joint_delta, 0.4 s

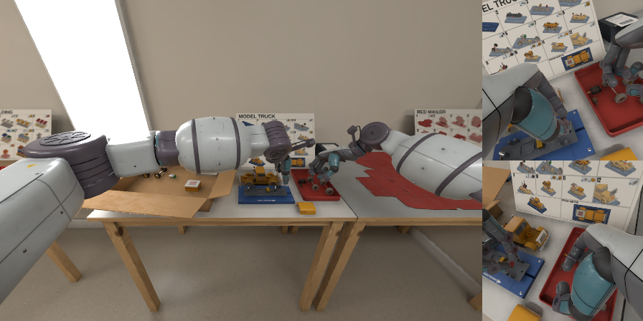R joints 108 55 -66 79 104 -69 23, 843 -304 80, -34 53 -77, 94 20 -28, 10, tips 24 36 134, 26 80 136, 9 54 93. L joints 126 18 -91 93 56 -67 88, 829 -176 89, 0 -28 -96, -100 0 0, 0, tips 21 -47 153, 24 -73 155, 9 -56 79. Torso joints 291. Base. Head 0 28. Camera 266 -1 469, 88 0 -47, 0 -100 0

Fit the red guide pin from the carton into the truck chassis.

R499499500499500501499499t500500500i500501500m500500500 L480500493500478512511501t501493498i501509497m500500500 T501 B500500500
